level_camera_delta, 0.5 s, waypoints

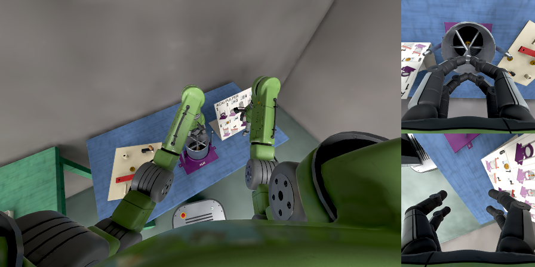R 235 614 405, 0 100 0, 2 0 100, 76, tips 18 -46 146, 18 46 146, -18 46 146, -18 -46 147. L -29 624 371, 0 100 0, -87 0 -49, 2, tips 18 8 146, 18 -10 147, -18 -5 145, -18 5 145. Base. Camera 911, 0 86 51, 100 0 0

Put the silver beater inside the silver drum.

R500500500500500500501t500500500i500500500m500501500r500500500 L500512500500500500498t500478488i500533480m500527482r500473483 B500500500
